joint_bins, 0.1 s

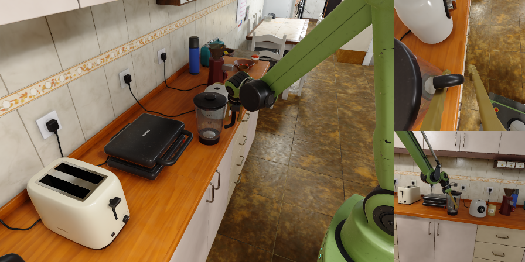R joints 19 22 141 -20 67 46, 657 -292 121, 25 -43 -87, -87 -50 0, 39. Torso joints 299. Camera 219 593 728, 48 -66 -57, -81 -59 0

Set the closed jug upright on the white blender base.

128 128 128 128 128 128 0 128
